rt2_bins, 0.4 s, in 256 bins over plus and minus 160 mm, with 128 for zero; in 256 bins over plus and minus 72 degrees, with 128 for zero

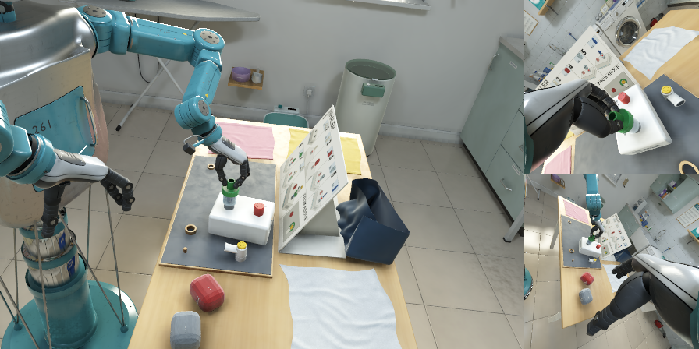R 426 -250 407, 0 0 -100, 44 90 0, 96, tips 15 -12 123, 21 106 124, 4 106 125. L 468 219 173, 0 0 -100, -91 -41 0, 13, tips 16 -33 124, 23 -62 125, 6 -62 125. Camera 818 -625 871, -24 77 -59, 92 37 10

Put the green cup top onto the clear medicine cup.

0 128 128 128 128 128 128 0 128 128 128 128 128 128 128 128 128 128 128 126 128 128 128 255 128 128 128 128 128 128 128 128 128
